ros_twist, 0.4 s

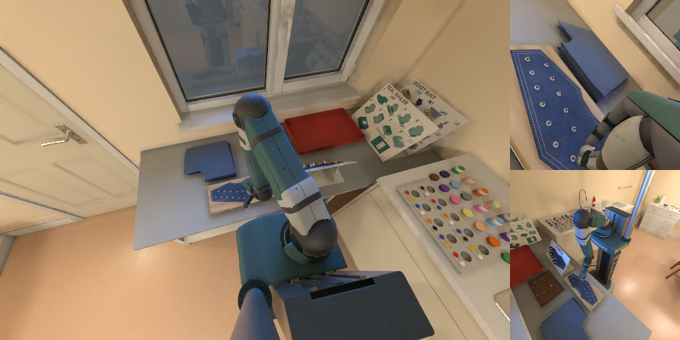R 372 125 72, -1 0 -100, 94 33 0, 2, tips 15 34 125, 16 59 125, 7 43 68. Base. Camera 6 161 933, 50 -9 -86, -19 -98 0

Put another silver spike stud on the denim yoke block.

twist: {linear: {x: 0.002, y: -0.002, z: -0.057}, angular: {x: 0.00, y: 0.00, z: 0.00}}
gripper: {position: 0.000}
thumb: {thumb_x: 0.000, thumb_y: 0.000, thumb_z: 0.000}
index: {index_x: 0.000, index_y: 0.000, index_z: 0.000}
middle: {middle_x: 0.000, middle_y: 0.000, middle_z: 0.000}
cmd_vel: {linear: {x: 0.000, y: 0.000}, angular: {z: 0.000}}
